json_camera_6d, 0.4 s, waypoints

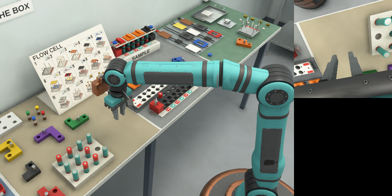R -117 69 1240, -3 73 68, -67 50 -56, 27. Camera 1030, 3 -73 -68
{"arm": {"position": [-0.117, 0.069, 1.240], "rotation": [0.745, 0.471, -0.472, -0.666, 0.496, -0.557], "gripper": 0.027}}

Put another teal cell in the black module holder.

{"arm": {"position": [-0.236, 0.172, 1.154], "rotation": [0.745, 0.470, -0.474, -0.667, 0.491, -0.561], "gripper": 0.027}}
